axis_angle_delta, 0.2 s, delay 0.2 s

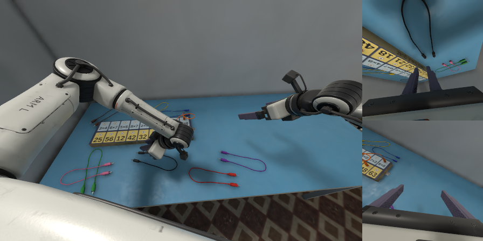R 594 -201 228, 61 24 -76, 54 -82 18, 128. L 385 248 99, 12 70 -71, -99 15 -2, 27. Base. Head 14 48. Camera 147 19 589, 65 16 -74, 24 -97 0

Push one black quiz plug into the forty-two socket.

right position: 0.0 0.0 0.0
left position: -4.7 4.2 -4.9; rotation: -0.03 0.09 1.00 9.7
base: 0.0 0.0 0.0
